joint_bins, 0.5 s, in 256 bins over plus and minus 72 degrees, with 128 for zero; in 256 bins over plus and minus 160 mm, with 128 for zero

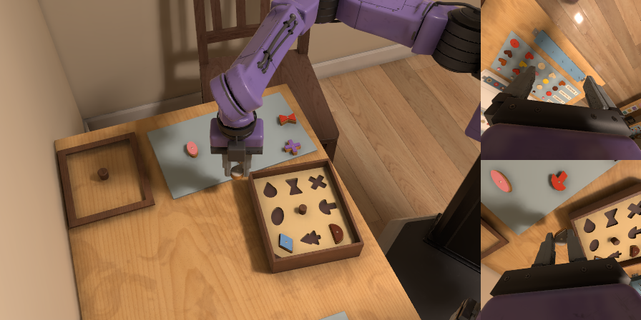R joints 106 86 77 98 -52 -113 13, 451 -495 896, 0 0 -100, -58 81 0, 26. L joints 132 -9 36 53 9 -99 64, 581 5 1028, 0 0 -100, 0 100 0, 94. Torso joints 668. Base. Camera 921 -141 1694, -49 -36 -80, -59 80 0

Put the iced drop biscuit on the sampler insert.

129 132 126 146 126 130 89 56 128 128 128 128 128 128 128 255 128 128 128 128
